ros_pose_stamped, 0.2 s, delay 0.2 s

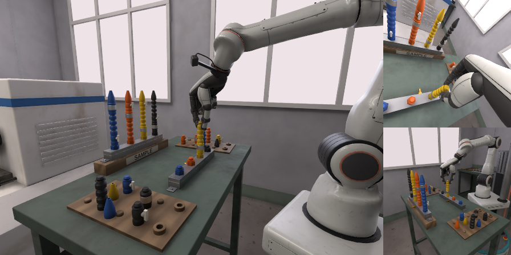R 477 130 983, 0 0 -100, 97 -26 0, 9, tips 21 44 177, 22 85 178, 10 64 89, -14 61 80, -31 59 72. Base. Camera -11 609 1108, 73 -65 -20, -66 -75 1
pose: {position: {x: 0.4774, y: 0.1295, z: 0.9829}, orientation: {x: 0.793, y: 0.610, z: 0.000, w: 0.000}}
gripper: {position: 0.0092}
thumb: {thumb_x: 0.0211, thumb_y: 0.0441, thumb_z: 0.1765}
index: {index_x: 0.0220, index_y: 0.0854, index_z: 0.1784}
middle: {middle_x: 0.0097, middle_y: 0.0638, middle_z: 0.0889}
ring: {ring_x: -0.0143, ring_y: 0.0606, ring_z: 0.0796}
little: {little_x: -0.0311, little_y: 0.0592, little_z: 0.0725}
base: {forward: 0.0000, left: 0.0000, turn_left: 0.000}

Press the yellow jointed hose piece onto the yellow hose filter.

pose: {position: {x: 0.4770, y: 0.1299, z: 1.0018}, orientation: {x: 0.793, y: 0.610, z: -0.001, w: 0.000}}
gripper: {position: 0.0050}
thumb: {thumb_x: 0.0221, thumb_y: 0.0503, thumb_z: 0.1755}
index: {index_x: 0.0231, index_y: 0.0794, index_z: 0.1764}
middle: {middle_x: 0.0087, middle_y: 0.0618, middle_z: 0.1039}
ring: {ring_x: -0.0143, ring_y: 0.0576, ring_z: 0.0926}
little: {little_x: -0.0301, little_y: 0.0552, little_z: 0.0835}
